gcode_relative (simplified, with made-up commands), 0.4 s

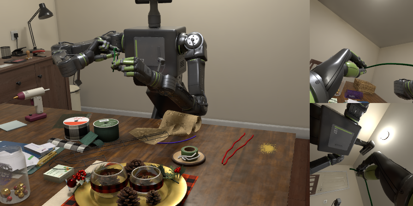R 385 -33 324, -40 91 1, -80 -36 48, 0, tips 15 37 126, 23 51 126, 8 51 127, -10 41 60, -21 40 54. L 586 68 309, 35 -93 4, -63 -27 -73, 0, tips 15 -37 126, 24 -51 126, 7 -51 127, -10 -41 59, -22 -41 54. Camera 1802 731 580, -88 -37 -29, -38 93 -3

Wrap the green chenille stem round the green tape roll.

T1 G91 G1 X0.2 Y3.4 Z-14.0 A10.2 B-21.3 C-4.2 S0.5
T2 G91 G1 X-16.7 Y-12.6 Z22.3 A-5.3 B14.9 C-1.4 S0.0
